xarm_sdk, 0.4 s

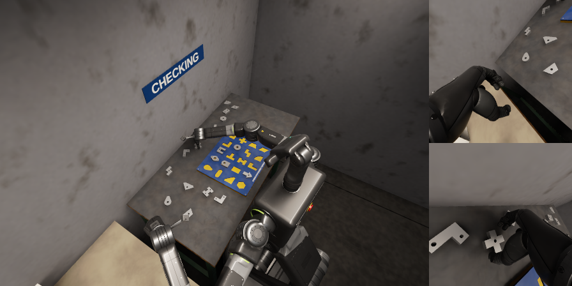R 680 -140 881, -1 0 -100, 81 -59 -1, 62, tips 15 8 124, 24 85 125, 7 85 126, -10 40 66, -22 40 59. L 333 420 1066, 0 0 -100, -98 18 0, 44, tips 15 -17 124, 24 -76 125, 7 -76 125, -10 -40 66, -21 -39 59. Base. Camera -86 518 2050, 44 -48 -76, -75 -66 -3
right.set_servo_cartesian([680.3, -139.6, 881.5, -179.5, 0.5, 54.1])
right.set_gripper_position(546)
right.move_thumb(15.2, 8.4, 124.3)
right.move_index(23.6, 85.1, 125.4)
right.move_middle(6.6, 84.9, 125.6)
right.move_ring(-9.7, 40.4, 65.5)
right.move_little(-21.9, 39.7, 58.6)
left.set_servo_cartesian([332.8, 420.0, 1066.3, 179.9, -0.1, -100.2])
left.set_gripper_position(386)
left.move_thumb(15.0, -17.2, 124.1)
left.move_index(24.1, -76.0, 125.0)
left.move_middle(6.6, -75.7, 125.2)
left.move_ring(-9.9, -40.1, 65.8)
left.move_little(-21.1, -38.8, 59.3)
base.move(0.0, 0.0, 0.0)

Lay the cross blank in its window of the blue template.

right.set_servo_cartesian([680.3, -139.5, 879.4, -179.9, 0.3, 54.3])
right.set_gripper_position(531)
right.move_thumb(15.3, 11.4, 124.3)
right.move_index(23.6, 82.2, 125.4)
right.move_middle(6.6, 82.0, 125.6)
right.move_ring(-9.7, 40.4, 65.4)
right.move_little(-20.9, 38.7, 59.5)
left.set_servo_cartesian([332.7, 419.8, 1066.5, 180.0, -0.1, -100.3])
left.set_gripper_position(384)
left.move_thumb(15.1, -16.5, 124.1)
left.move_middle(6.6, -75.6, 125.2)
left.move_ring(-10.0, -40.1, 65.7)
left.move_little(-20.8, -38.8, 59.2)
